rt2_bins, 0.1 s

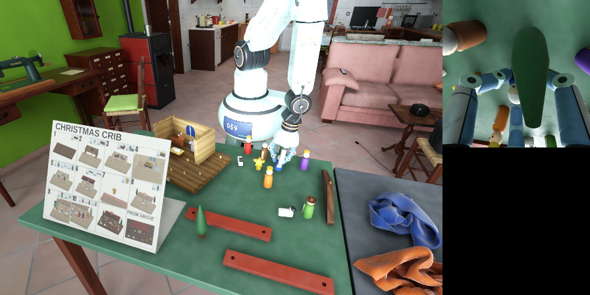R 169 237 36, 2 -10 -99, 18 98 -9, 21, tips 0 -16 146, 17 10 146, -18 10 146. Base. Camera 899 433 559, -71 -45 -54, -54 84 0

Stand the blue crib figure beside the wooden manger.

0 128 128 130 128 128 128 243 128 128 128 128 128 128 128 128 128 128 128 128
